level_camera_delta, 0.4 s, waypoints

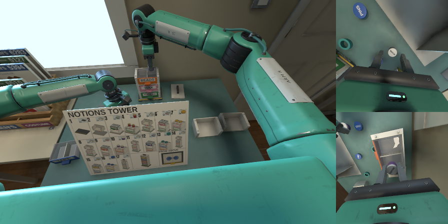R -88 380 563, 0 100 1, -11 -1 99, 29. L -217 532 357, 14 98 -14, -70 0 -71, 50. Base. Head -6 54. Camera 591, 0 81 58, 100 0 0

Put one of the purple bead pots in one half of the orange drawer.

R500535500499500500496 L499513499 B501501500 E500500
